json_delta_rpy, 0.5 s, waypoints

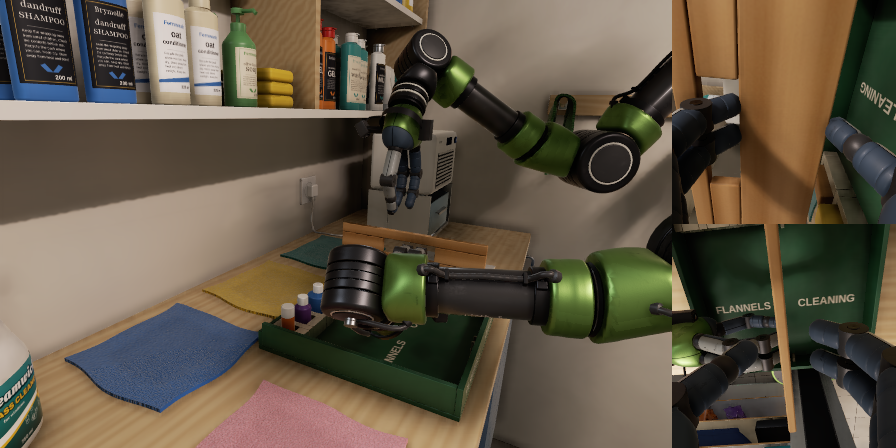R 568 71 244, 0 0 -100, -3 -100 0, 35, tips 0 -27 145, 12 25 146, -12 25 146. L 528 88 122, -4 -100 -1, 0 1 -100, 57, tips 0 37 145, 12 -37 146, -12 -37 146. Base. Camera 371 696 386, 43 -86 -27, -89 -45 2

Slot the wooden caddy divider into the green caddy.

{"right": {"position": {"x": -0.3, "y": 0.7, "z": -51.0}, "rotation": {"roll": 0.1, "pitch": 0.0, "yaw": 0.0}, "thumb": {"thumb_x": 0.0, "thumb_y": -0.3, "thumb_z": 0.1}, "index": {"index_x": 0.0, "index_y": 0.4, "index_z": 0.1}, "middle": {"middle_x": 0.0, "middle_y": 0.4, "middle_z": 0.1}}, "left": {"position": {"x": -0.6, "y": -1.3, "z": 0.3}, "rotation": {"roll": -1.0, "pitch": 0.3, "yaw": 0.7}, "grip": 0.33, "thumb": {"thumb_x": 0.0, "thumb_y": -16.2, "thumb_z": -2.8}, "index": {"index_x": 0.0, "index_y": 12.7, "index_z": -2.0}, "middle": {"middle_x": 0.0, "middle_y": 12.7, "middle_z": -2.0}}}
